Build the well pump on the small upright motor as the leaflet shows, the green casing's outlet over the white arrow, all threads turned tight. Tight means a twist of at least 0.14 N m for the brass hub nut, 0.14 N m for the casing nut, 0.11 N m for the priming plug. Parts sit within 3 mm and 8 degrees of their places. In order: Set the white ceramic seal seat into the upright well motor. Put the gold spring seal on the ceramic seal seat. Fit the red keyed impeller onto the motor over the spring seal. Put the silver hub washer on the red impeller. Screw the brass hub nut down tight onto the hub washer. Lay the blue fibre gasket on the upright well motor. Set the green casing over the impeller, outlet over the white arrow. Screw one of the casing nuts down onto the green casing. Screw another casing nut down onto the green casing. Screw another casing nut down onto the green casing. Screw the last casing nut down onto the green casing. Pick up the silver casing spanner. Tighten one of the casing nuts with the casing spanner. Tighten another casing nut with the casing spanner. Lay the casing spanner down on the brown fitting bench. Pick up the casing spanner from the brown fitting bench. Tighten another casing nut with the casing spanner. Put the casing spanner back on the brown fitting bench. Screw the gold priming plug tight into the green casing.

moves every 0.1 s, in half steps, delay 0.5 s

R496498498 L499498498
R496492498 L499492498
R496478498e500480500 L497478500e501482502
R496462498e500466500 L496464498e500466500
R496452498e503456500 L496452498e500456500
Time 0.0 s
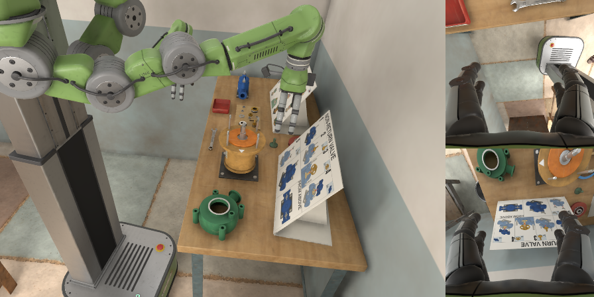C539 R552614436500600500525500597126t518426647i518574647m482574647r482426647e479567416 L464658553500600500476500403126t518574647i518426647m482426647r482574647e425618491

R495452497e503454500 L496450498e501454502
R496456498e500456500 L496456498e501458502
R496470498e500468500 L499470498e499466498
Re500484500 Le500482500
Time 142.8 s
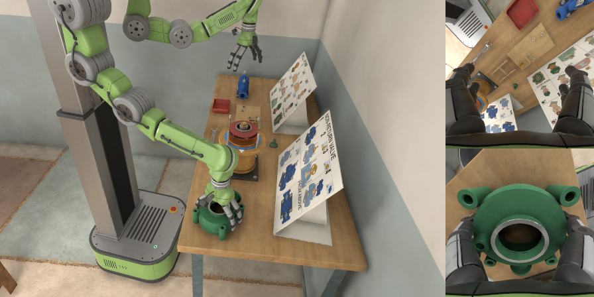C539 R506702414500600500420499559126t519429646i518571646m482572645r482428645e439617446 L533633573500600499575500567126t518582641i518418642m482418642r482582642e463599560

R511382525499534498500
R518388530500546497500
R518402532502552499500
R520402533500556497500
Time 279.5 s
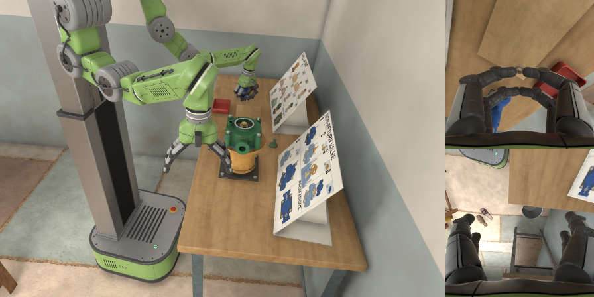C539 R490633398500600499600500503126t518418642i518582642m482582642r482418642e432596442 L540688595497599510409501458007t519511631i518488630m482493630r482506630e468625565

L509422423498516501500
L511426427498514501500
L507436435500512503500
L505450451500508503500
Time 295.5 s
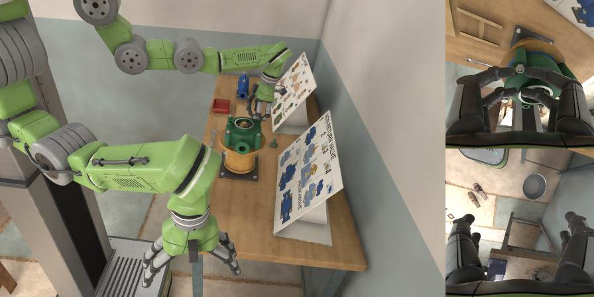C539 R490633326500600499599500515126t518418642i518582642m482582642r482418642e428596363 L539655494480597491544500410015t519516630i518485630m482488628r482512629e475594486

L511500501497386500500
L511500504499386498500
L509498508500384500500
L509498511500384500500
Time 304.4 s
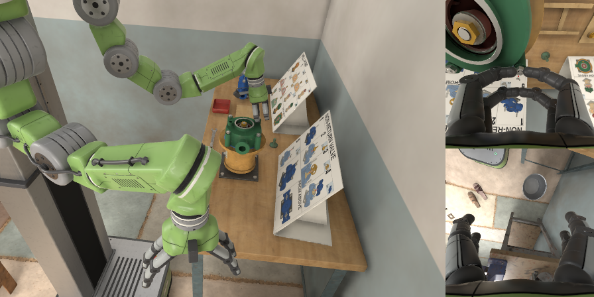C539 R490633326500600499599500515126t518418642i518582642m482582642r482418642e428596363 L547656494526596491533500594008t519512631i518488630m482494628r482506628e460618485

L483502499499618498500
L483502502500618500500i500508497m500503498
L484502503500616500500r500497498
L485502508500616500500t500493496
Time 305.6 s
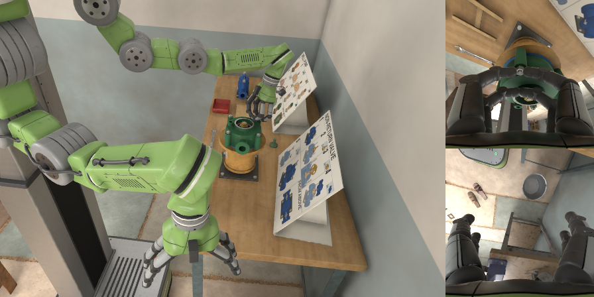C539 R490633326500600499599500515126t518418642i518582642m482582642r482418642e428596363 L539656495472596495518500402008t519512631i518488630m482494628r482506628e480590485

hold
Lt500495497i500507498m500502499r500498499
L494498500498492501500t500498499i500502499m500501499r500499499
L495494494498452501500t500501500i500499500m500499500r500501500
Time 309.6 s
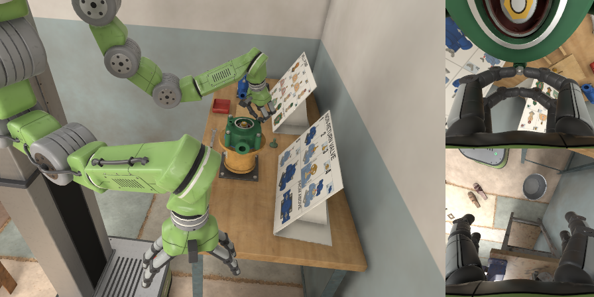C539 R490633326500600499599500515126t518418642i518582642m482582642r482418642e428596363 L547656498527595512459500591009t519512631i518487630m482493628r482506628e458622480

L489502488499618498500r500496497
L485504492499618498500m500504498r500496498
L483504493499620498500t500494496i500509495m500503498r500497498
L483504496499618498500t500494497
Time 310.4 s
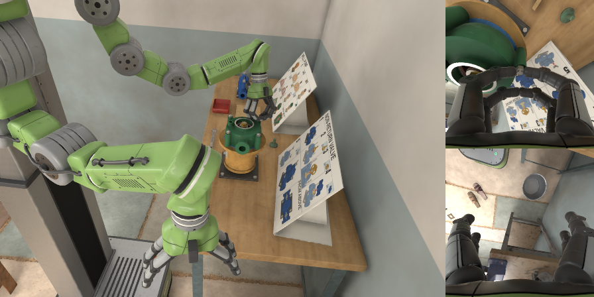C539 R490633326500600499599500515126t518418642i518582642m482582642r482418642e428596363 L544656492507595471597501525009t519512630i518487630m482493628r482506628e467611489

L488502511500618500500i501510495
L489502512500618500500i501510495
L493502514498618501500i501510495m500504498
L496502514498616501500
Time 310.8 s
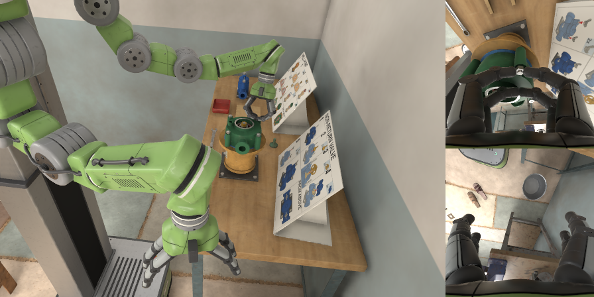C539 R490633326500600499599500515126t518418642i518582642m482582642r482418642e428596363 L541656492482595475581500442009t519512630i518487630m482493628r482506628e477599490

L496502514500608500500i501511495m500505498
L495500510500570500500i501511494
Li501510494
L494502502500504500500t499494497i501511494
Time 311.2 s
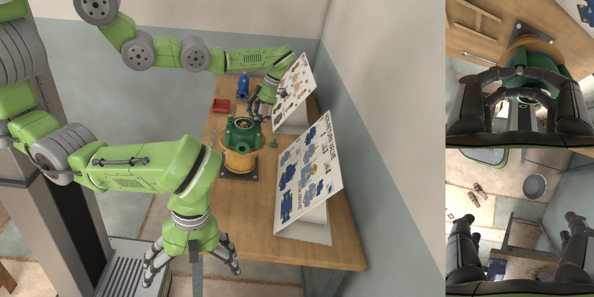C539 R491633326500600499599500515126t518418642i518582642m482582642r482418642e428596363 L539656496469595498507500400009t519512630i518487630m482493628r482506628e482589485

Li501511495r500496498
Lt500496498i501508496m500503498r500497498
Lt500498499i500503499m500501499r500499499
Lt501500500i500499500m500499500r500501500
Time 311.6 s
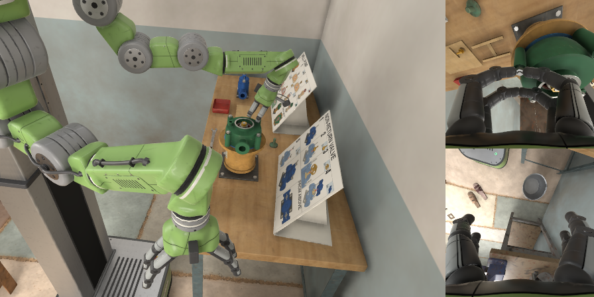C539 R490633325500600499599500515126t518418642i518582642m482582642r482418642e427596363 L539656498472595514456500410008t519511630i518487631m482494628r482506628e480587481

Lt500501500r500501500
Lt500502500i500498500m500498500r500502500
Lt500503500i500497500m500497500r500502500
L497500500t500506500i500494500m500493500r500507500
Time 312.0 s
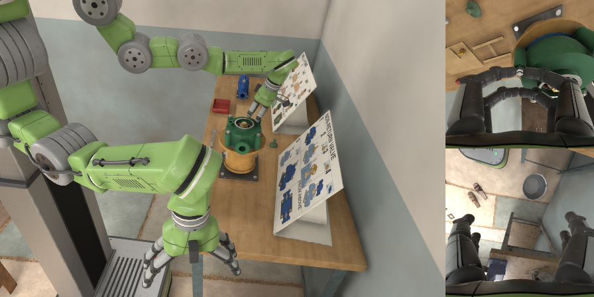C539 R490633325500600499599500515126t518418642i518582642m482582642r482418642e427596363 L539656498473595514456500410008t518512630i518487631m482493628r482506628e480587481

Lt500506501i500494501m500493502r500508502
Lt500506501m500494502r500507502
Lt500502501i500501500m500496502
Lr500502501
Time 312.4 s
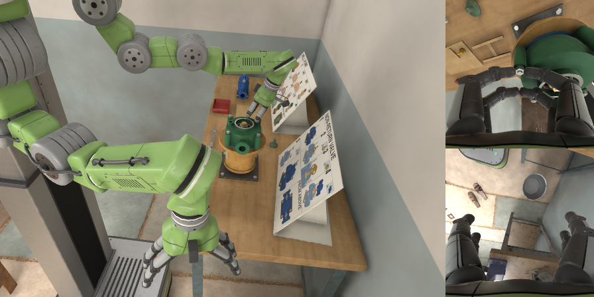C539 R490633326500600499599500515126t518418642i518582642m482582642r482418642e428596363 L539657498472595514456500410011t519514630i518486630m482491628r482508628e480587481

hold
Lt500500501r500501500
Lr500501500
hold
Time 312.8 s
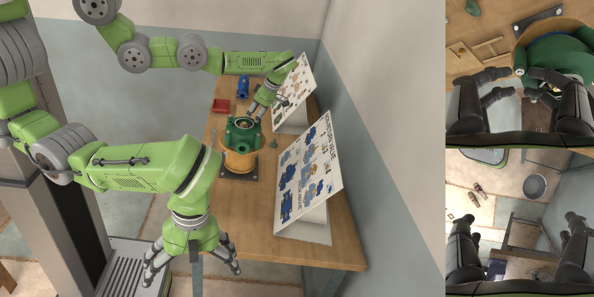C539 R490633326500600499599500515126t518418642i518582642m482582642r482418642e428596363 L539657498472595514456500410022t519519630i518481631m482484630r482516630e480587481

L497496500t499501501i500499500m500498500r500502500
L497476500500498500500t499502501
L494456505500494500500t500501500
L477448523500480497500t501500500i500499500
L456452541498462494500
L435476562498444491500
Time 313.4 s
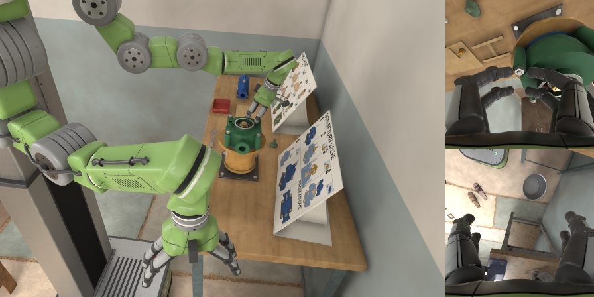C539 R490633326500600499599500515126t518418642i518582642m482582642r482418642e428596363 L539656498473595514456500410020t518519631i518482630m482483631r482518630e480587481

L424510577498432491500
L427544574498422489500e434550537
L435568565502416487500
L444586554505412488500
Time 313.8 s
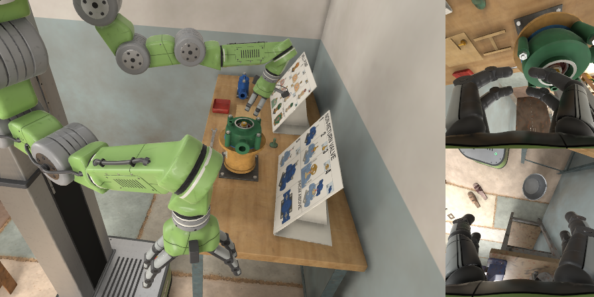C539 R491633325500600499599500515126t518418642i518582642m482582642r482418642e428596363 L535647502474596509470501404022t519520631i518481631m482481631r482519630e474584484

L450592546505410488500
L452596542508412488500
L452596542511414491500
L455596542512420492500
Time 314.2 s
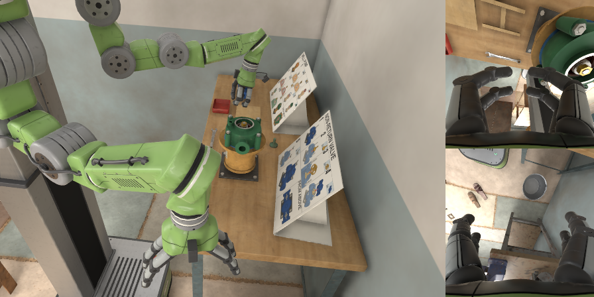C539 R490632326500600499599500515126t518418642i518582642m482582642r482418642e428596363 L520655517482598495527500404022t519520631i518481631m482481631r482519630e459595492

L456596541513428494500
L459590538512440495500
L465580533510454496500
L476564521506472498500
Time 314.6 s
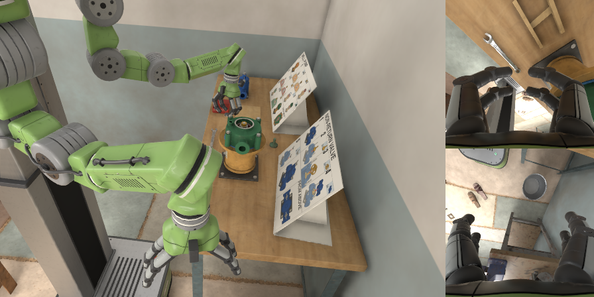C539 R491633326500600499599500515126t518418642i518582642m482582642r482418642e428596363 L510675527494600492581500441022t519520631i518481631m482481631r482519630e447612493

L486546512504486499500
L493524504
L496506501
hold
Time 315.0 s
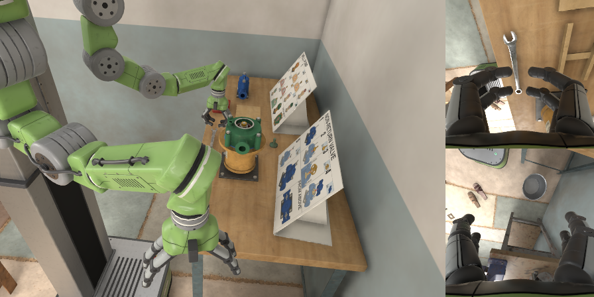C539 R490632326500600499599500515126t518418642i518582642m482582642r482418642e428596363 L501695535499600498599500484022t519520631i518481631m482481631r482519630e440621492

hold
L500512497
L500526497
L499532498
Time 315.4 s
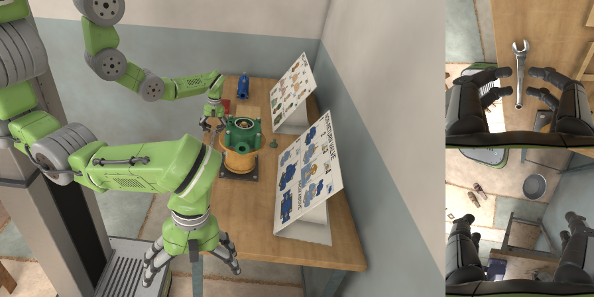C539 R491633326500600499599500515126t518418642i518582642m482582642r482418642e428596363 L500702537500600500600500490022t519520631i518481631m482481631r482519630e439623492

L500532500
L500526500
L499518498t500496499i500503500m500503500r500497500
L496508498t500494499i500505500m500505500r500495500
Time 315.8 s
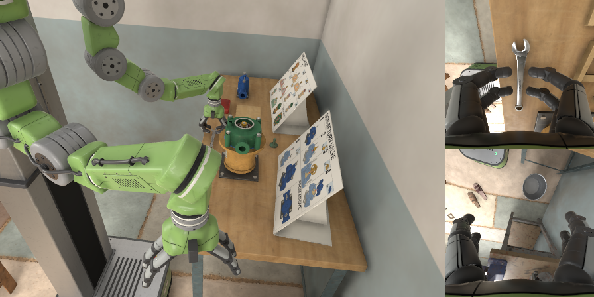C539 R490633326500600499599500515126t518418642i518582642m482582642r482418642e428596363 L500705537500600500600500490022t519520631i518481631m482481631r482519630e440624492

hold
Li500505500m500504500r500496500
L499504498t500498500i500505500m500504500r500496500
Lt500503500i500500501m500504500r500496500
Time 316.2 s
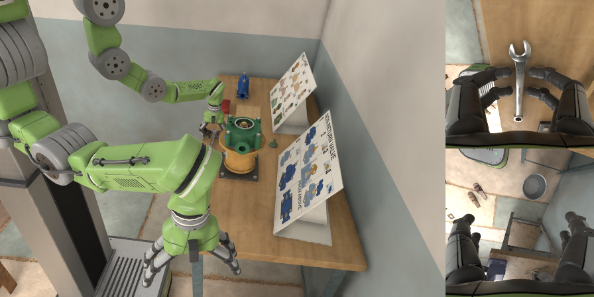C539 R490633326500600499599500515126t518418642i518582642m482582642r482418642e428596363 L500710537500600500599500490021t519518630i518481630m482482630r482518630e441624493

Lt500501500i500501500m500501500r500500501
Lt500498499i500505498m500504498r500496498
hold
Li500505498
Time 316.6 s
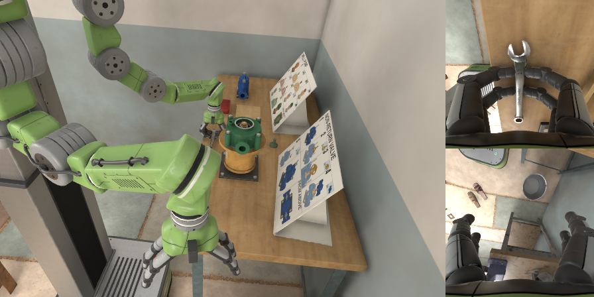C539 R490633326500600499599500515126t518418642i518582642m482582642r482418642e428596363 L500710537500600500599500490011t519514630i518486630m482487630r482513630e441624493

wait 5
L497502500
L497498500
L497496500
L499492498
L499484498
L499470498
L500456497
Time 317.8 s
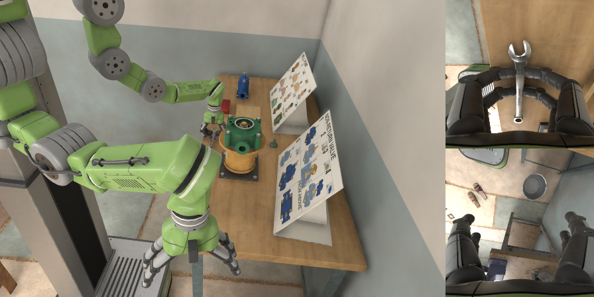C539 R490633326500600499599500515126t518418642i518582642m482582642r482418642e428596363 L500710537500600500600500490010t519514630i518487630m482488630r482513630e441624493

L505434493500496500500
L512414489500494500500
L514398485500494500500
L512390484498492501500
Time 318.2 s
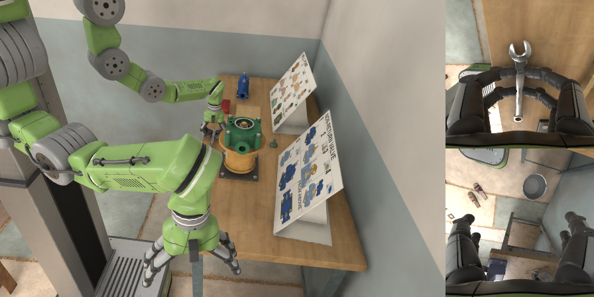C539 R491633326500600499599500515126t518418642i518582642m482582642r482418642e428596363 L500707537500600500599500490010t519514630i518488630m482488630r482512630e440624492

L511386479498490501500
L511386479498488501500
L511386479498486501500
L513386478498486501500
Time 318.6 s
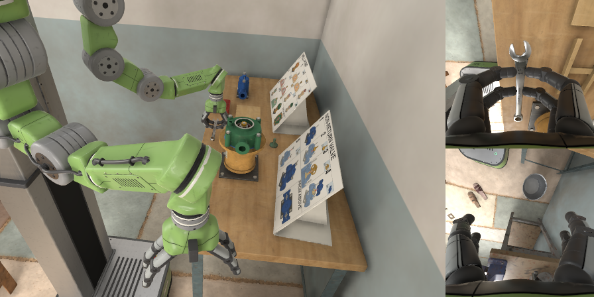C539 R490633326500600499599500515126t518418642i518582642m482582642r482418642e428596363 L502689535501600501600499493010t519514630i518488630m482488630r482512630e438621490

L516388473498486501500
L518394463498486501500
Re502502499 L525414444498486501500e521444490
L535438422498486501500
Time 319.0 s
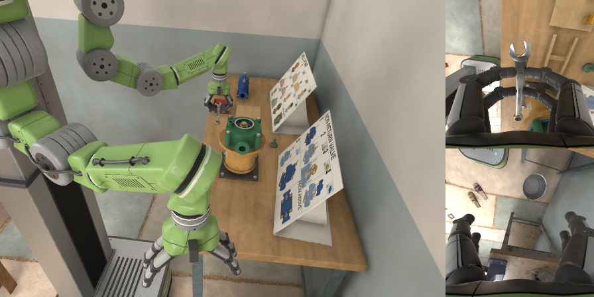C539 R490633326500600499599500515126t518418642i518582642m482582642r482418642e428596363 L505665530501600501600499502010t519514630i518488630m482488630r482512630e440614489

L538470403498488501500
L534498396498488501500
L530508391497488500500
L522514388497488500500
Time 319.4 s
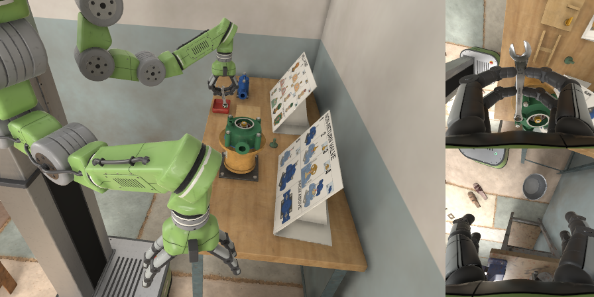C539 R490632326500600499599501515126t518418642i518582642m482582642r482418642e428596363 L510643522501600501599499513010t519514630i518488630m482488630r482512630e443603488

L515516389499488498500
L509518389499488498500
L503518388499490498500
L497520391497492500500
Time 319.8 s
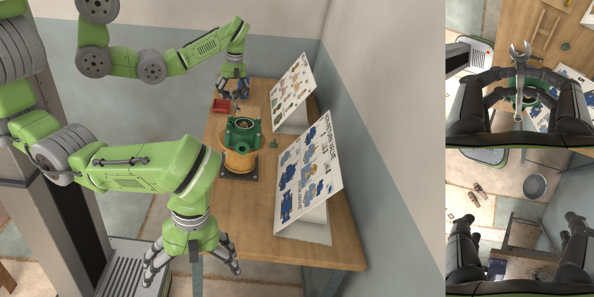C539 R491633326500600499599500515126t518418642i518582642m482582642r482418642e428596363 L518640499500600501598500522010t519514630i518488630m482488630r482512630e447603482

L493522400497492500500
L494520415499494498500
L498520440499496498500
L501520465
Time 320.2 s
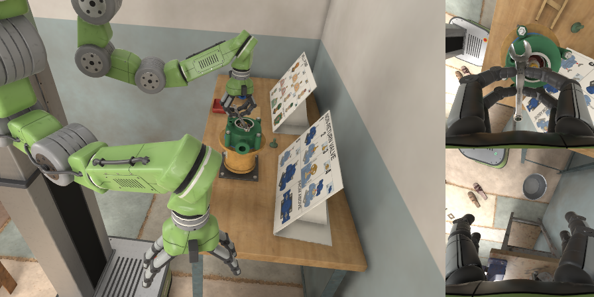C539 R490633326500600499599500515126t518418642i518582642m482582642r482418642e428596363 L521645475500600501595499530010t519514630i518488630m482488630r482512630e447607475

L501512486
hold
Lt500497498i500503498
hold
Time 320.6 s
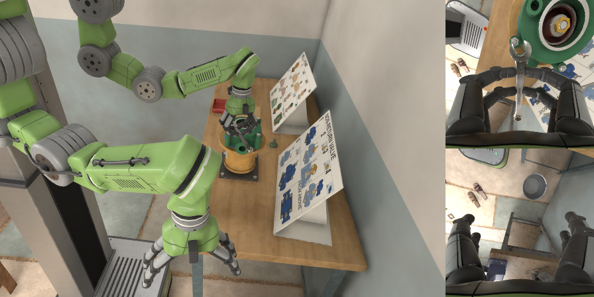C539 R490633325500600499599500515126t518418642i518582642m482582642r482418642e428596363 L520650456501600501594499535010t519514630i518488630m482488630r482512630e448612469

hold
hold
L500508503498500501500i500505497m500504498r500495497
L500518506
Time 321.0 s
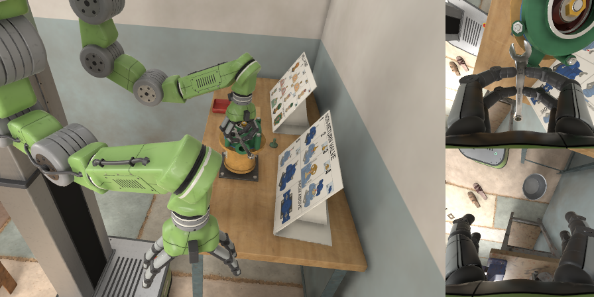C539 R490633326500600499599500515126t518418642i518582642m482582642r482418642e428596363 L521651454501600500594499535010t519514630i518488630m482488630r482512630e448613468

L497522505t499496498i500506497m500506498r500494497
L497518505t499498499i500504499m500503499r500496498e497504500
L497514505e497500500
L497510505e498502501
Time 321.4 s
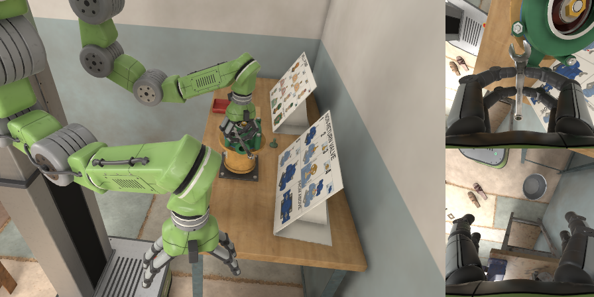C539 R490633325500600499599500515126t518418642i518582642m482582642r482418642e428596363 L521652454500600500594500535010t519514630i518488630m482488630r482512630e449613468

L495506504i500505497m500504497r500495497e500504500
Lt501497498m500505497
Li500506496m500506497r500494496
hold
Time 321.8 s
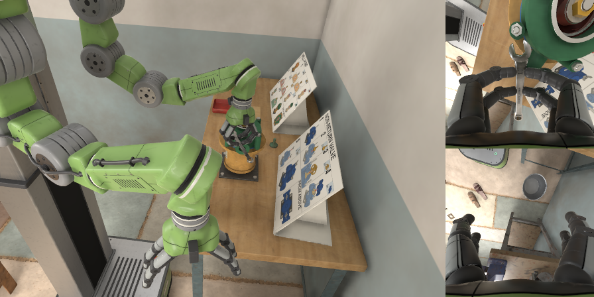C539 R491633326500600499599500515126t518418642i518582642m482582642r482418642e428596363 L521656455500600500594500535010t518514630i518488630m482488630r482512630e448615469

Lt500495497i500508495m500507496r500492495
L492500507500504500500
L488500511500508500500t500494497i500510494m500509495r500490494
L485498508500508500500
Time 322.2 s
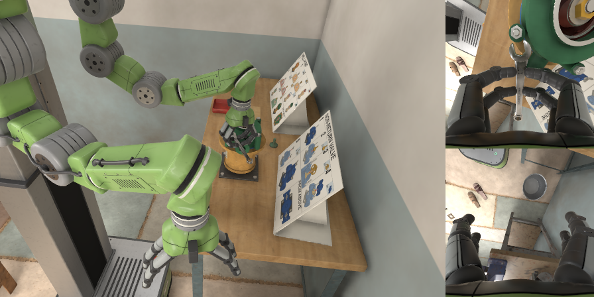C539 R490633326500600499599500515126t518418642i518582642m482582642r482418642e428596363 L520657455500600500594500535010t519514629i518488630m482488630r482512630e447615469

L487498501500510500500i500511494m500511494r500489494
L485500498500516500500t500493496i500512493m500511493r500488493
L482500497500522500500
L482500497500524500500t500491496i500513492m500513493r500486492
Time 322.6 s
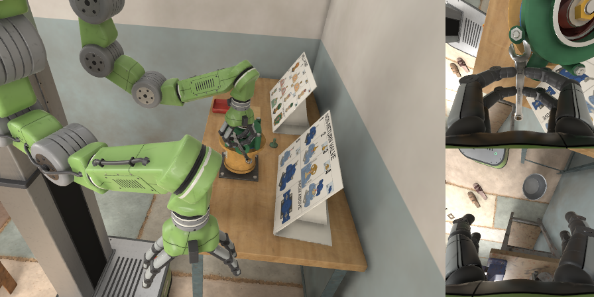C539 R491633325500600499599500515126t518418642i518582642m482582642r482418642e428596363 L519658456500600500595500532009t519514629i518488630m482488630r482512630e446615470

L482500500500524500500t500491495i500514491m500514492r500486491
L484498503500520500500
L487498503500512500500t499490494i500515490m500515490r500484489
L493500504498506501500
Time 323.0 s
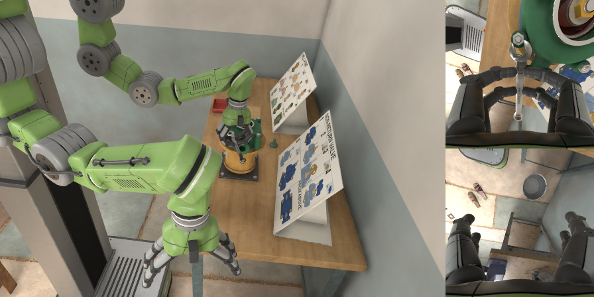C539 R491633325500600499599500515126t518418642i518582642m482582642r482418642e428596363 L517658456500600500598500520009t519514629i518488630m482488630r482512630e443615470

L495500504t500489493i500516489m500516489r500483488
hold
Lt500488493i500518488m500518488r500481487
hold
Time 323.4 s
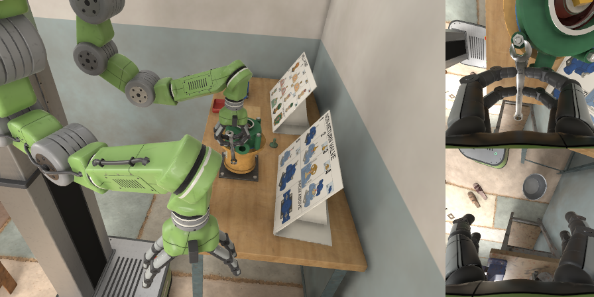C539 R490633326500600499599500515126t518418642i518582642m482582642r482418642e428596363 L514657456500600500600500505009t519514629i518489630m482488630r482512630e441615470

Lt500487493i500519487m500519487r500480486
Li500520485m500520486
L497498505t500486492m500521486r500479485
L495498510
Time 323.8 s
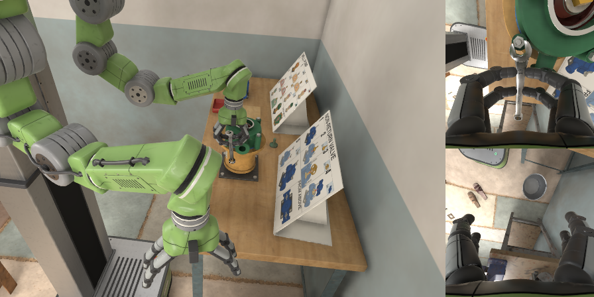C539 R491633326500600499599500515126t518418642i518582642m482582642r482418642e428596363 L514658457499600500600501504009t518514629i518488630m482488630r482512630e441615470

L495498510t500486491i500522483m500522484r500478483
L497498508
L495500507t501485490i500523482m500523483r500476482
L497500505
Lt500484490i500524481m500524482r500475481
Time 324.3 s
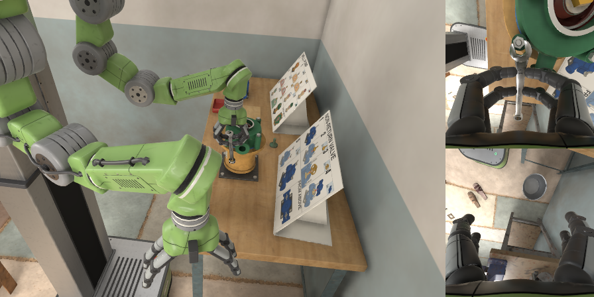C539 R491633326500600499599500515126t518418642i518582642m482582642r482418642e428596363 L514658457499600500600501504009t518514629i518488630m482488630r482512630e441615471

L495498504502500499500
hold
hold
L490498504500516500500
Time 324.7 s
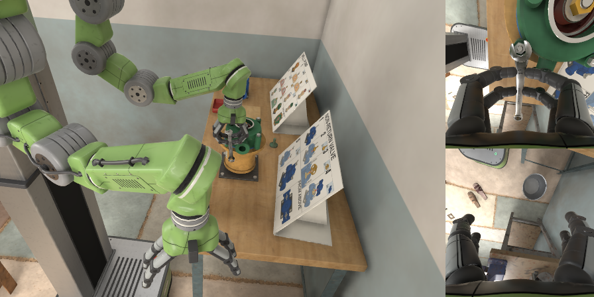C539 R490633326500600499599500515126t518418642i518582642m482582642r482418642e428596363 L514658459500600500600500504009t519514629i518488630m482488630r482512630e440615471

L483498505500534500500
L480498504500540500500
L478498506500540500500
L480498507499540498500
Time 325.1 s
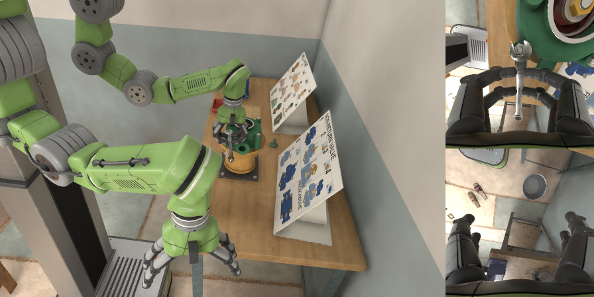C539 R490633325500600499599500515126t518418642i518582642m482582642r482418642e428596363 L514658459500600500600500504009t518514629i518488630m482488630r482512630e440615471

L481498509500540500500
L481498511500542500500
L481500511500542500500
L482500513500542500500
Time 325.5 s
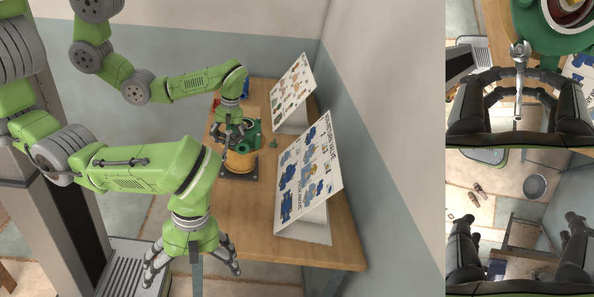C539 R490633325500600499599500515126t518418642i518582642m482582642r482418642e428596363 L511658459500600500598500480009t518514629i518488630m482488630r482512630e436614471

L483498514500542500500
L485498516500540500500
L485500516500540500500
L488500513500532500500
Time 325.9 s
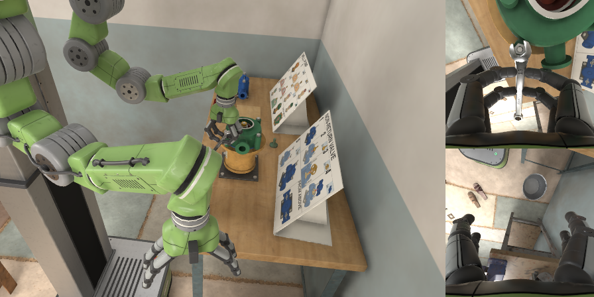C539 R490633325500600499599500515126t518418642i518582642m482582642r482418642e428596363 L507658460500600500587500451009t518514629i518488630m482488630r482512630e432613472

L491500511500522500500
L494500508500512500500
hold
hold
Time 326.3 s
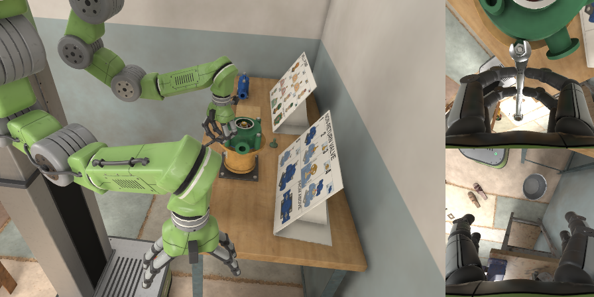C539 R490633325500600499599500515126t518418642i518582642m482582642r482418642e428596363 L504658462500600500569500427009t518514629i518488630m482488630r482512630e429612473

L498500501499494498500
L502500499499486498500
L499500498500490500500
L496498498500496500500
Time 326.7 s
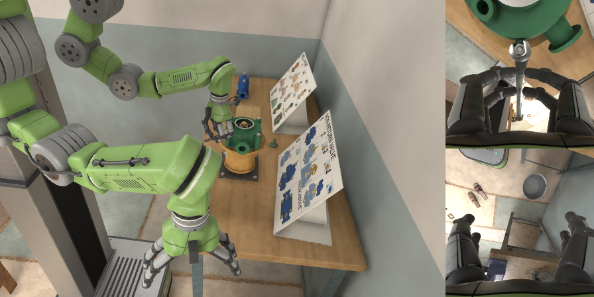C539 R490633325500600499599500515126t518418642i518582642m482582642r482418642e428596363 L503658464499600500558500419009t518513629i518488630m482488630r482512630e428611473

L495498497
L493500498t500485491i499524480m499524482r499475480
L493500498
hold
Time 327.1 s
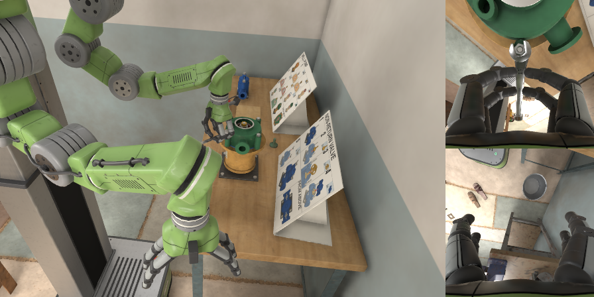C539 R490633325500600499599500515126t518418642i518582642m482582642r482418642e428596363 L503658463500600500563500422009t518514629i518488630m482488630r482512630e428612473

hold
hold
L494498500
L492498494
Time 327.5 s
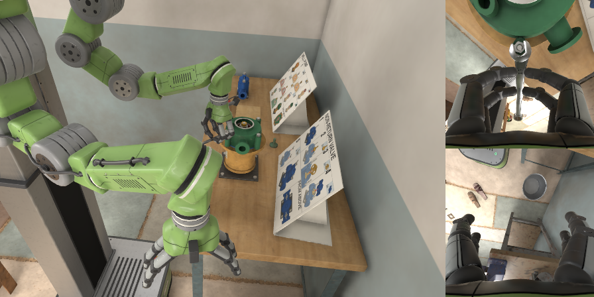C539 R491633326500600499599500515126t518418642i518582642m482582642r482418642e428596363 L503658463500600500563500422009t518514629i518488630m482488630r482512630e428612473

L489498491
L488498489
L488498489
L488498489
L492496491
